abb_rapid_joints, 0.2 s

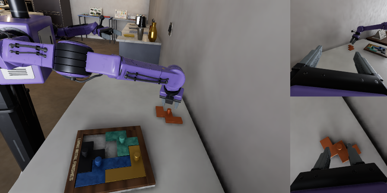R joints 100 41 60 56 116 66 -73, 687 -301 82, 27 40 -87, 83 -56 0, 50. L joints 138 111 48 128 -28 -39 121, 474 267 288, 63 -78 -7, -78 -61 -15, 94. Torso joints 746. Base. Camera 373 -857 482, 27 82 -51, 96 -26 9
T_ROB_R: MoveAbsJ [100.1,41.1,60.2,56.3,115.9,66.3,-73.5], vmax, fine, tool0;
T_ROB_R: g_MoveTo 49.6;
T_ROB_L: MoveAbsJ [138.0,111.1,47.8,128.1,-28.0,-38.6,121.3], vmax, fine, tool0;
T_ROB_L: g_MoveTo 94.0;
Set_torso [746.0];
Set_base [0.0,0.0,0.0];

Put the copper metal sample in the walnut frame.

T_ROB_R: MoveAbsJ [96.8,39.1,61.0,53.7,116.8,64.5,-74.0], vmax, fine, tool0;
T_ROB_L: MoveAbsJ [138.1,110.9,47.7,127.9,-27.9,-38.5,121.2], vmax, fine, tool0;
